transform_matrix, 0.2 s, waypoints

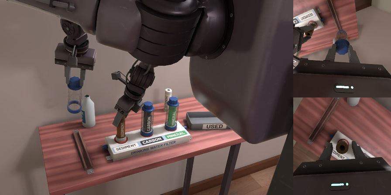R 519 131 133, 31 25 -92, 63 -78 0, 54. L 525 280 311, 32 4 -95, 38 91 17, 32. Base. Camera -275 414 696, 78 -38 -49, -42 -91 4
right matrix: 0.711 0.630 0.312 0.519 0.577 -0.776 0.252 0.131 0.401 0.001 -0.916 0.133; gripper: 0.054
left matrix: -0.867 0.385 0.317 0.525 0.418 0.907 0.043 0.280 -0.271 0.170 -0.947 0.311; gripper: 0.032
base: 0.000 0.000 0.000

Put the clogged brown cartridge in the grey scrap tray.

right matrix: 0.711 0.630 0.311 0.519 0.578 -0.776 0.252 0.132 0.400 0.001 -0.916 0.133; gripper: 0.014
left matrix: -0.867 0.384 0.318 0.525 0.418 0.908 0.042 0.281 -0.273 0.169 -0.947 0.311; gripper: 0.000
